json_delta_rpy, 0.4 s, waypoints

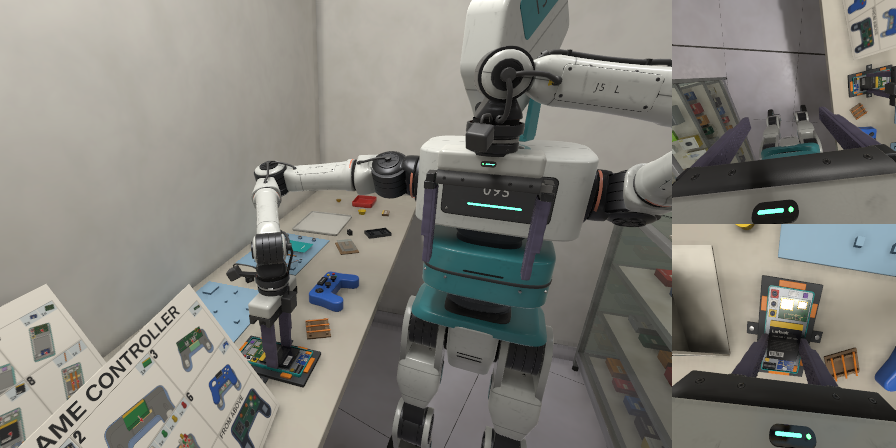R 360 -392 32, 0 0 -100, -100 -9 0, 58. L 373 -15 348, 0 0 -100, 0 -100 0, 128. Base. Camera 901 -3 611, -84 -38 -38, -41 91 -1

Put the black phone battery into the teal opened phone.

{"right": {"position": {"x": -0.7, "y": 0.6, "z": 0.9}, "grip": 0.48}, "base": {"forward": -0.2, "left": 0.0, "turn_left": 0.0}}
